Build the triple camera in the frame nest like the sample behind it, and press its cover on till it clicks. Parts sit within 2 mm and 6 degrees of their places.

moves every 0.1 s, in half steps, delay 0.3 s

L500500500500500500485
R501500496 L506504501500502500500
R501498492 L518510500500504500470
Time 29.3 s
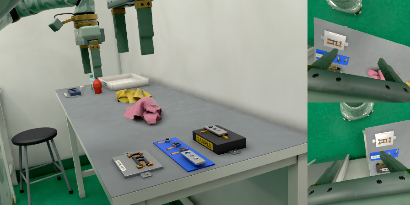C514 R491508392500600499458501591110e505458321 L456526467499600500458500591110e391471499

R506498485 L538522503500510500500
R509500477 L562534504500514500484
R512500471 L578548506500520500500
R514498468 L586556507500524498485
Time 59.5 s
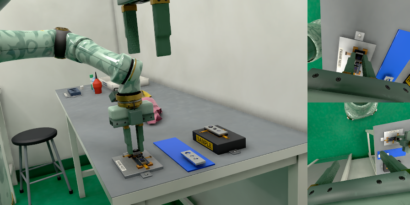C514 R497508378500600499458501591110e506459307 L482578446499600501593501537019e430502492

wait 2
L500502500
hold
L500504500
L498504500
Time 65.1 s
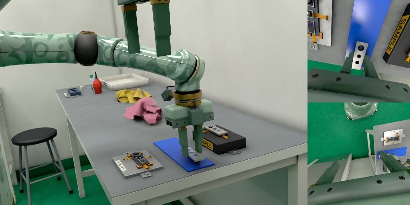C514 R497508378500600499458501591110e506459307 L517577435500600500593500537028e454506467

L395500516
L395500516
L405500516
L422502512
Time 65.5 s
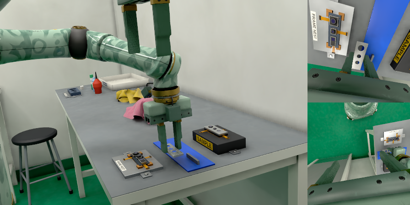C514 R497508378500600499458501591110e506459307 L500575438500600500593500537028e444501481

L455508506
L482512502
L494510501
hold
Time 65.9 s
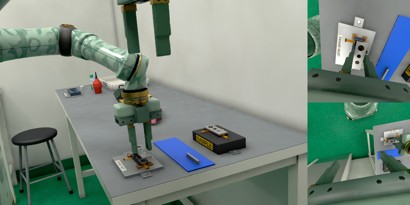C514 R497508378500600499458501591110e506459307 L485576440500600500593500537028e435501489

L498500500
hold
hold
L500502500
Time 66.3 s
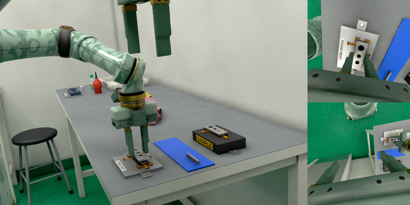C514 R497508378500600499458501591110e506459307 L484577440499600500593501537028e435501489

L500504500500498500500
L500504498
L498504498
L498506500
L498506500
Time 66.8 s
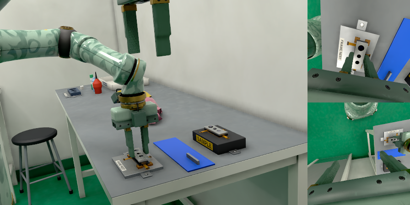C514 R497508378500600499458501591110e506459307 L484578440499600500593501538028e435502489

L500506500
L500506500
hold
hold
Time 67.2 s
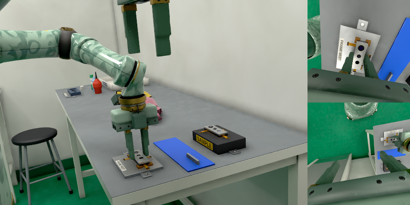C514 R497508378500600499458501591110e506459307 L484579440499600500593501538028e435503489

hold
L500508500
L500514500
L500518500500502500500
R500500500 L500522500
L500522500500500500500
